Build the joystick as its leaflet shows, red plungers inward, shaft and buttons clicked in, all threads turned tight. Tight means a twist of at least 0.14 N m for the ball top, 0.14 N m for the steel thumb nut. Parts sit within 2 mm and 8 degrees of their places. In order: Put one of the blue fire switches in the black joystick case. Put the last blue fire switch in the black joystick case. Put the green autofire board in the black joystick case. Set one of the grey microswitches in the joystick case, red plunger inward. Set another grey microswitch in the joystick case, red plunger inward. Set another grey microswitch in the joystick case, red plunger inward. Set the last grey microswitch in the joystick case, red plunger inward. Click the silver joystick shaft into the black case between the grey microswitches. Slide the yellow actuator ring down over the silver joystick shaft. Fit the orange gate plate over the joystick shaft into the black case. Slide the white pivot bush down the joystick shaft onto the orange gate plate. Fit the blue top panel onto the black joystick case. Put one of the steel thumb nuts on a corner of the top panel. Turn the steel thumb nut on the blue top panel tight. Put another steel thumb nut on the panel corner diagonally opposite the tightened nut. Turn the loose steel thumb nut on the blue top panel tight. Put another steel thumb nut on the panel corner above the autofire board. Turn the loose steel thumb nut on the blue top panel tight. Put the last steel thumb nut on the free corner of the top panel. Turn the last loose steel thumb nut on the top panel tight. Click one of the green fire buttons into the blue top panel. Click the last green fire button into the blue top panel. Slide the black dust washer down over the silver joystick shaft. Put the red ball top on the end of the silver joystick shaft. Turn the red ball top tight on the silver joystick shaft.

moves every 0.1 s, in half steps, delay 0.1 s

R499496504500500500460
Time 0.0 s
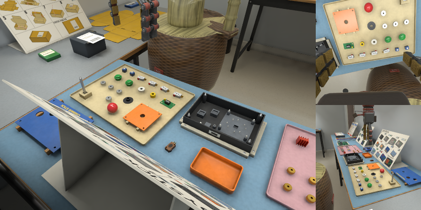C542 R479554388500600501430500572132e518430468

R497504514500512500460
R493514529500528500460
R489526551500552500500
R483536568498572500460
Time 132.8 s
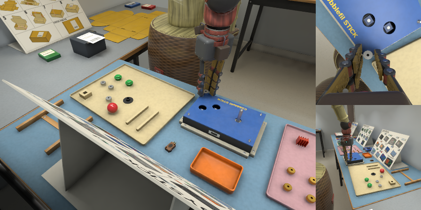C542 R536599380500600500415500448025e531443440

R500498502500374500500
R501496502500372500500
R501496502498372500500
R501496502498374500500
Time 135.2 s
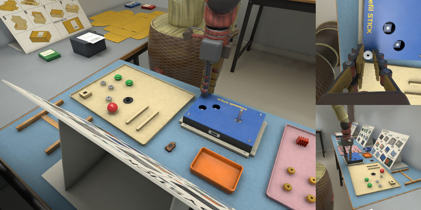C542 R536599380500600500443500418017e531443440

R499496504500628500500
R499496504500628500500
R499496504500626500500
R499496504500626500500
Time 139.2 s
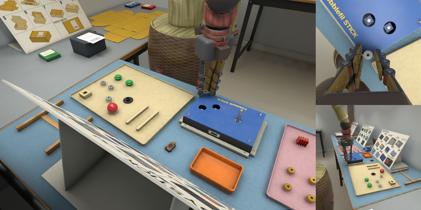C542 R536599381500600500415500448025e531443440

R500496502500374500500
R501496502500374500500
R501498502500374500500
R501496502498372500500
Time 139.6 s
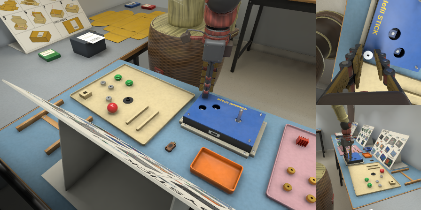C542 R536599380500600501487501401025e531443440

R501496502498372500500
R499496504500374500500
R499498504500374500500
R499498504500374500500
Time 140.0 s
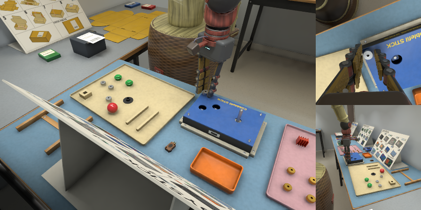C542 R536599381500600501569500428025e531443440

R501496504500382500485
R501496504500426500500
R501496502498476500500
hold
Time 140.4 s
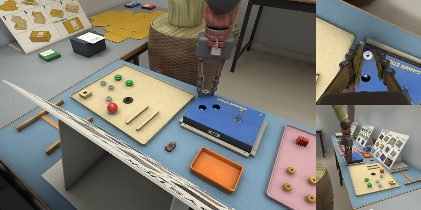C542 R536599381500600501599500486024e531443440

R500496502500512500500
R500496502500550500500
R500496502500596500500
R500496502500622500500
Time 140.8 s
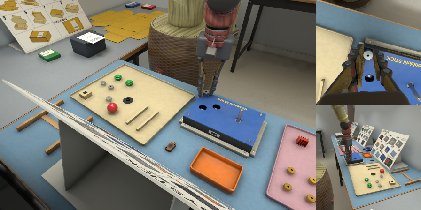C542 R536599381500600500593500463017e531443440

R498496501500626500500
R498496501500626500500
R498496501500626500500
R500496502500626500500
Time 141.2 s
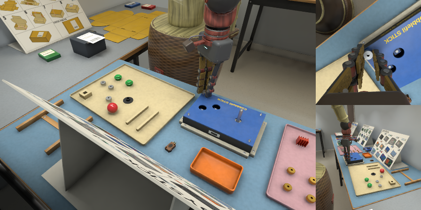C542 R536599380500600500529500404017e531443440

R500496502500628500500
R500496502500628500500
R499496504500626500500
R499496504500626500500
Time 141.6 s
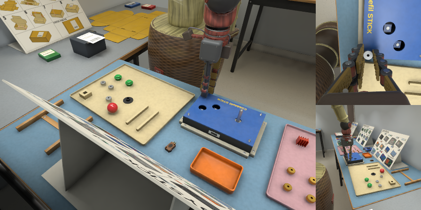C542 R536599380500600500443500418017e531443440

R499496504500628500500
R499496504500628498500
R499496504500626498500
R499496504500626500500
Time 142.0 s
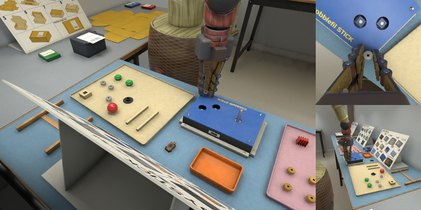C542 R535599380500600500400500493017e531443440

R501496504500626500500
R501496504500628500500
R501498504500628500500
R501498504500626500500
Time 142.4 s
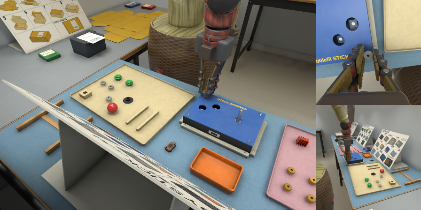C542 R535599381500600500432500573017e531443440

R501498504500626500500
R501498504500626500500
R501498504500628500500
R501498504500628500500
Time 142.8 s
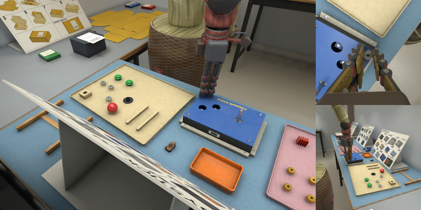C542 R536599381500600501526500597017e531443440

R501498504500626500500
R501498502500626500500
R501498502500618500500
R501498502500576500500
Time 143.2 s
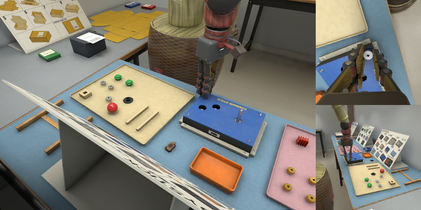C542 R536600381500600501586500551017e531443440

R501498502500532500500
hold
hold
R501496502500494500510
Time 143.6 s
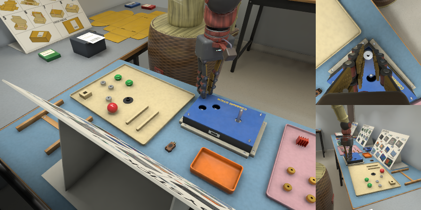C542 R536600381500600501596500529017e531444440

R501496502498492500508
R501496502498494500500
R501496502500488500500
R499496504500448500500
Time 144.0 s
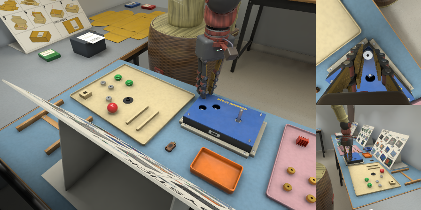C542 R536600381500600500594500533025e531443440

R497496503500404500500
R497496503500380500500
R500496502500374500500
R500498502500374500500
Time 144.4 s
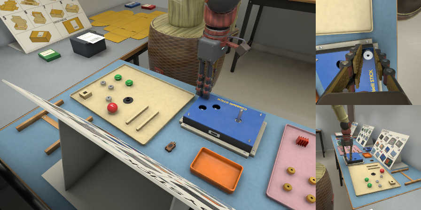C542 R536599381500600501554500584025e531443440

R500498502500374500500
R499498504500374500500
R499496504500372500500
R500496502500372500500
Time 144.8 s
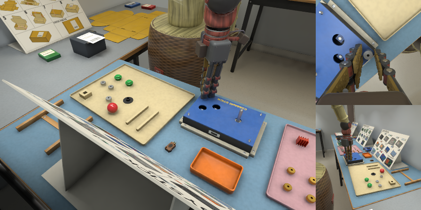C542 R536600381500600501468499595025e531443440

R500496502500374500500
R500498502500374500500
R500496502500374500500
R500496502500374500500
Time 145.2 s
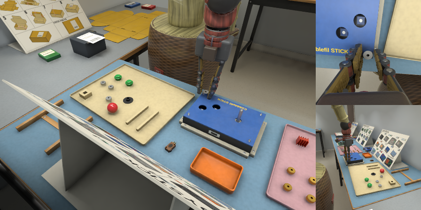C542 R536600381500600501406500534025e531443440

R500496502500374500500
R501498502500372500500
R501498502500378500500
R501496502498412500500
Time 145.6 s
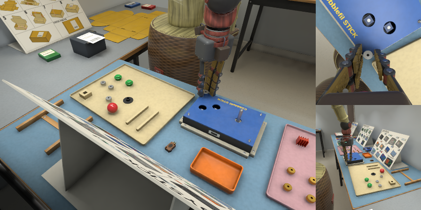C542 R536600381500600501415500448025e531443440

R500496502498452500485
R500496502500484500500
R500498502500500500500
hold
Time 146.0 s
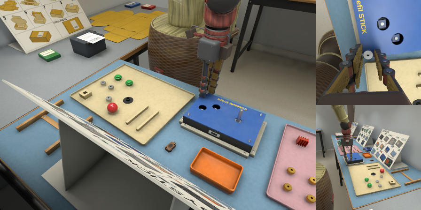C542 R536599380500600500434500425019e531443440

R501496504500512500500
R499496504500552500500
R499496504500596500500
R499496504500620500500
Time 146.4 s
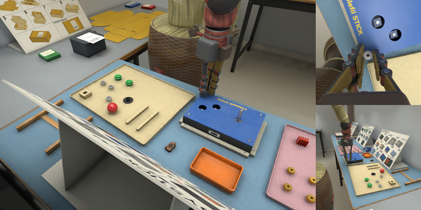C542 R536600380500600500418500442017e531443440

R499496504500626500500
R499496504500628500500
R501496504500628500500
R501496504500626500500
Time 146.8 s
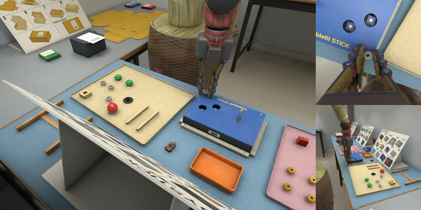C542 R536600381500600500408500538017e531443440

R501496504500626500500
R501496504500626500500
R501496504500626500500
R501496502500628500500
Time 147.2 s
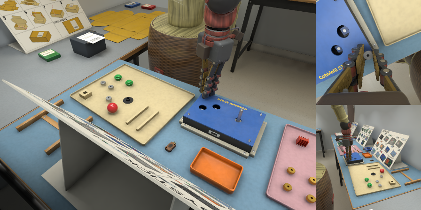C542 R536600381500600501461499592017e531443440

R501496502500628500500
R501496502500628500500
R500494502500626500500
R500494502500620500500
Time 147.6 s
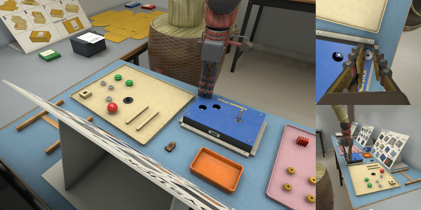C542 R536600381500600501547499588017e531444440

R500494502500606500500
R499496504500566500500
R499494504500528500500
hold
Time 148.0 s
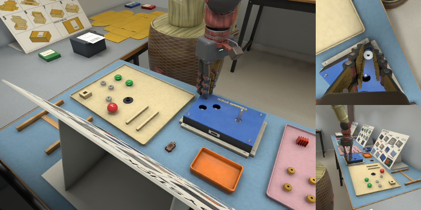C542 R536600381500600500588500547017e531444440

hold
R499494504500514500500
R499494504500526500500
R499494504500524500500
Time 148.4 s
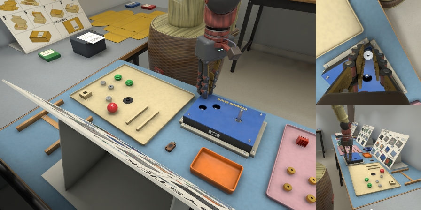C542 R536600381500600500591500541016e531443440

hold
hold
R499492504500502500510
R499492504500502500508
hold
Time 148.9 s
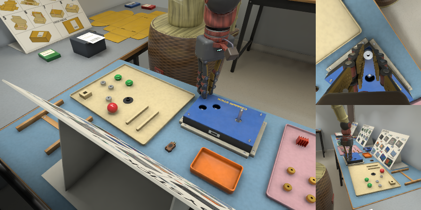C542 R536600381500600500594500534016e531443440

R499494504
hold
hold
hold
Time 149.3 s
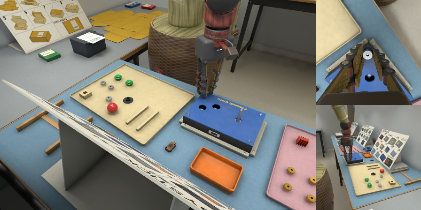C542 R536600381501600500594499534024e531443440

hold
R493474502501494502500
R485458502500484502506
R460456504500456500500
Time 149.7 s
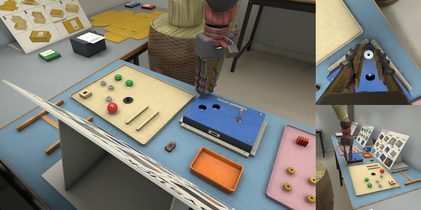C542 R535597381500600500593500536025e530443441

R432468508500430500500
R414480508500414500500
R410488505500410502500
R412494507500408502500
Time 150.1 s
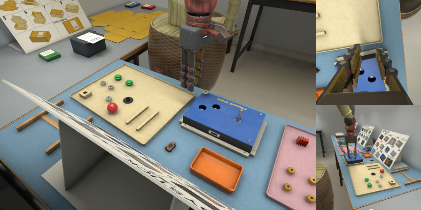C542 R521591382501600500565499576031e525439446

R414496508500408502500
R412496507500408502500
R412496507500408502500
R412498507500408502500
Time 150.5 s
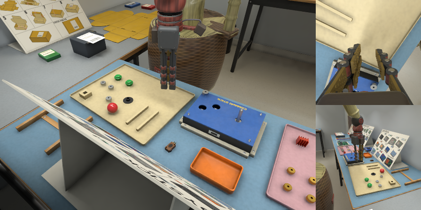C542 R503591383501600500506500600031e519440447

R412498505499410504500
R410498507499410504500
R412496507499408504500
R412496507500408502500
